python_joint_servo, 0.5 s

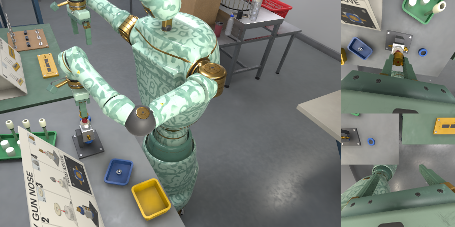R joints 154 75 -101 132 -106 142 -173, 298 -310 314, 0 1 -100, 0 -100 -1, 110. L joints 96 7 -72 92 137 -137 -61, 461 -16 182, 0 0 -100, -27 -96 0, 26. Torso joints 266. Base. Camera 719 691 821, -53 -53 -66, -75 65 9
right.servo_j([2.683, 1.309, -1.762, 2.300, -1.858, 2.472, -3.012])
right.gripper.move(0.110)
left.servo_j([1.677, 0.130, -1.262, 1.607, 2.396, -2.388, -1.061])
left.gripper.move(0.026)
torso.move(0.266)
base.move(0.000, 0.000, 0.000)

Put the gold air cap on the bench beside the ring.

right.servo_j([2.679, 1.309, -1.763, 2.302, -1.858, 2.467, -3.009])
left.servo_j([1.758, 0.025, -1.313, 1.732, 2.459, -2.306, -0.858])
left.gripper.move(0.000)
